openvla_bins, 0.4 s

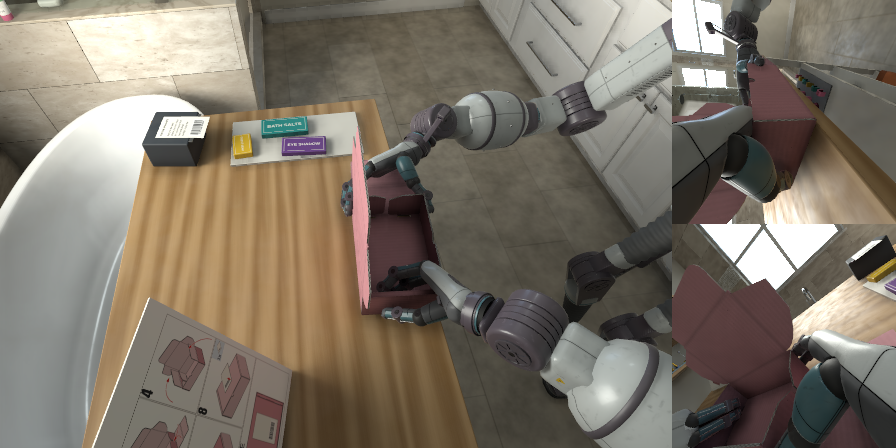R 111 -31 863, 0 94 -34, -100 0 1, 119, tips 22 -25 144, 30 141 144, 6 142 146. L 99 153 749, -75 43 50, 6 81 -59, 4, tips 21 -50 152, 30 -74 153, 6 -74 154. Base. Camera 723, -2 -59 -81

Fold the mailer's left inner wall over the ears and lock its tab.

128 128 128 128 128 128 255 128 128 128 128 128 128 128 128 128 127 125 125 129 138 122 7 125 148 136 128 119 131 128 122 130 128 128 128
